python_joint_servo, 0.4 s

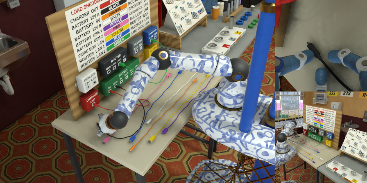R joints -30 73 54 76 76 -85 125, 521 425 27, 69 -24 -68, -65 23 -73, 24, tips 0 -21 147, 17 10 146, -17 10 146. Torso joints 557. Base. Camera -273 1089 975, 52 -61 -60, -80 -60 -8
arm.servo_j([-0.522, 1.273, 0.945, 1.319, 1.323, -1.489, 2.177])
arm.gripper.move(0.024)
arm.move_thumb(0.000, -0.021, 0.147)
arm.move_index(0.017, 0.010, 0.146)
arm.move_middle(-0.017, 0.010, 0.146)
torso.move(0.557)
base.move(0.000, 0.000, 0.000)

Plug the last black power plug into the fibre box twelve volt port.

arm.servo_j([-0.467, 1.252, 1.008, 1.295, 1.402, -1.452, 2.082])
arm.gripper.move(0.028)
arm.move_thumb(0.000, -0.022, 0.147)
arm.move_index(0.019, 0.011, 0.147)
arm.move_middle(-0.019, 0.011, 0.147)
